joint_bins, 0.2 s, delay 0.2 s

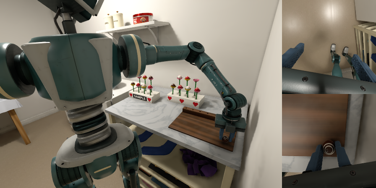R joints 97 91 121 90 -84 -57 -137, -189 -574 40, 8 -9 -99, -74 -67 0, 29. L joints 83 59 -75 97 -92 100 -142, 473 317 269, 0 0 -100, 0 -100 0, 110. Torso joints 489. Base. Camera -513 -33 508, 87 -32 -38, -38 -92 -8

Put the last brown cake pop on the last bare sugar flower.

121 101 114 142 133 109 146 59 128 128 128 128 128 128 128 255 128 128 128 128
